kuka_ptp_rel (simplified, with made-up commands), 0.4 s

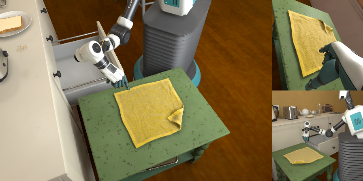R joints 61 4 71 -137 109 96, 605 -65 624, 3 1 -100, -10 100 1, 69, tips 15 -9 124, 15 104 124, 6 44 74, -10 40 66, -21 39 59. Torso joints 81. Camera 1096 311 1383, -53 -29 -80, -48 88 0

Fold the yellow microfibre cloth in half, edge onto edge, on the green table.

PTP_REL {A1 -0.63, A2 -0.34, A3 -5.69, A4 -1.28, A5 -4.17, A6 -3.72}
GRIP(41.2)
SET_thumb({thumb_x 0.2, thumb_y 9.8, thumb_z -1.0})
SET_index({index_x 0.1, index_y -15.1, index_z -0.8})
